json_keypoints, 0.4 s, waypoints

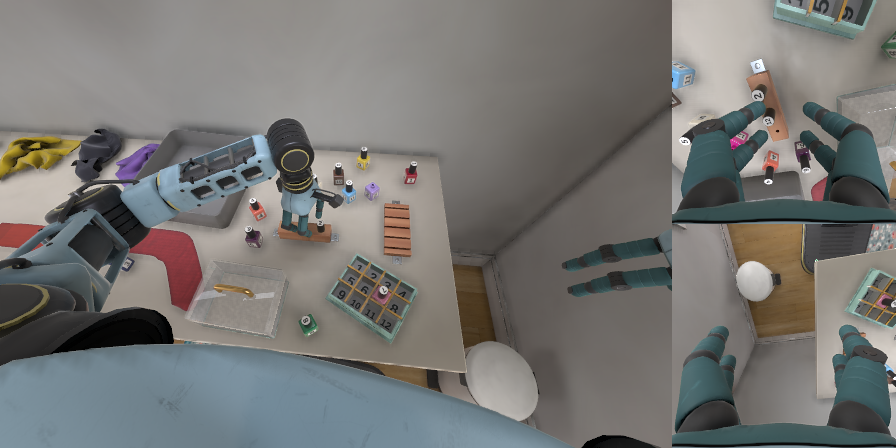R 319 -366 294, 0 0 -100, 0 100 0, 112, tips 19 -66 131, 19 66 131, -19 66 131, -19 -66 131. L 420 141 132, -1 0 -100, -99 16 1, 38, tips 18 27 131, 19 -27 131, -19 -26 131, -19 27 131. Base. Camera 119 -12 645, 51 14 -85, 23 -97 -2
{"right": {"points": [319.3, -366.0, 414.4, 319.1, -431.6, 294.3, 319.0, -299.9, 294.6], "thumb": [18.6, -65.9, 131.1], "index": [18.6, 65.8, 131.2], "middle": [-18.6, 65.8, 131.2], "ring": [-18.6, -65.8, 131.2]}, "left": {"points": [421.1, 141.3, 251.6, 391.9, 145.4, 131.8, 448.9, 136.1, 131.5], "thumb": [18.4, 27.0, 130.6], "index": [18.6, -27.0, 130.9], "middle": [-18.6, -26.4, 131.1], "ring": [-18.6, 26.8, 130.9]}, "base": [0.0, 0.0, 0.000]}

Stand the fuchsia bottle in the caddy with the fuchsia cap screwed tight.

{"right": {"points": [318.8, -366.0, 414.3, 318.9, -431.4, 294.0, 318.6, -299.7, 294.5], "thumb": [18.6, -65.8, 131.2], "index": [18.6, 65.7, 131.2], "middle": [-18.6, 65.7, 131.2], "ring": [-18.6, -65.7, 131.2]}, "left": {"points": [440.5, 182.5, 223.9, 415.5, 168.0, 103.9, 465.5, 196.2, 103.8], "thumb": [18.4, 27.2, 130.6], "index": [18.6, -26.7, 130.8], "middle": [-18.6, -26.3, 130.8], "ring": [-18.6, 26.2, 130.2]}, "base": [-0.1, 0.0, 0.001]}
